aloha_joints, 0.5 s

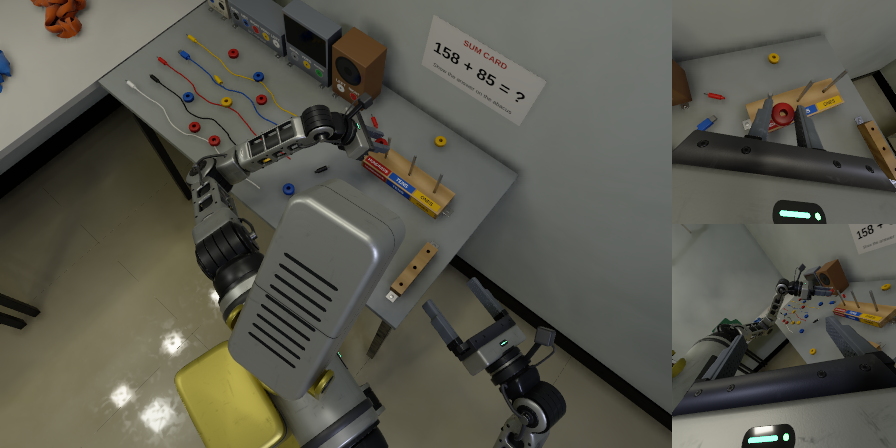R joints 27 33 -5 132 -72 68 1, 331 -62 320, 5 100 -7, 90 -7 -44, 110. L joints 12 56 3 117 -120 70 6, 495 341 152, 71 -21 -67, -29 -96 0, 31. Torso joints 349. Base. Camera 45 -113 1092, 23 33 -92, 83 -56 1
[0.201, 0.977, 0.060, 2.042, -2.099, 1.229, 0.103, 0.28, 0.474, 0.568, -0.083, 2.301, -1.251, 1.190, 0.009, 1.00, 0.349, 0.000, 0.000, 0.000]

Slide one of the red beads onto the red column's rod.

[0.368, 0.924, -0.076, 1.898, -2.180, 1.224, 0.117, 0.19, 0.474, 0.567, -0.083, 2.301, -1.250, 1.191, 0.008, 1.00, 0.349, 0.000, 0.000, 0.000]
